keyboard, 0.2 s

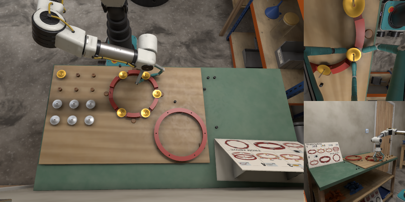R 25 1017 492, 0 100 0, 49 0 87, 49, tips 0 -31 170, 27 15 170, -27 15 170. Base. Camera 1020, 5 94 33, 100 -6 0

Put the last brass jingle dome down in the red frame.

> r5
